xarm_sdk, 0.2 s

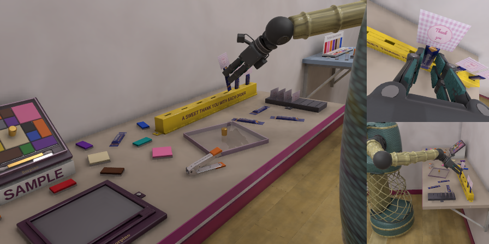R 817 -94 142, 68 32 -66, 50 -86 10, 26. Base. Camera -159 508 388, 87 -35 -35, -40 -92 -5
arm.set_servo_cartesian([817.2, -94.5, 142.4, 171.8, -48.2, 36.2])
arm.set_gripper_position(196)
base.move(0.0, 0.0, 0.0)

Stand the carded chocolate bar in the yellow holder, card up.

arm.set_servo_cartesian([854.5, -112.4, 137.0, 178.2, -55.9, 26.2])
arm.set_gripper_position(182)
